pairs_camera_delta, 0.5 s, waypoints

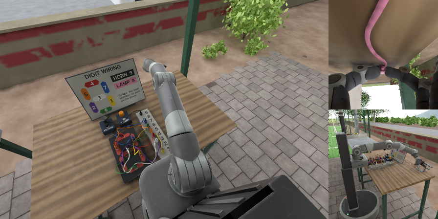R 44 -302 1169, 57 9 82, -51 -75 43, 7, tips 0 -18 157, 30 116 164, 0 13 159, -30 121 160. Base. Head -26 53. Camera 1557, 0 -60 -80

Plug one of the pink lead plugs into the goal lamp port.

position x=+14 y=-42 z=-44 rotation rx=-1.5 ry=-0.1 rz=-1.7 grip=-7 thumb thumb_x=+0 thumb_y=+22 thumb_z=-15 index index_x=+0 index_y=+5 index_z=-4 middle middle_x=+0 middle_y=-34 middle_z=-27 ring ring_x=+0 ring_y=+5 ring_z=-5 | base forward=+0 left=+0 turn_left=+0.0
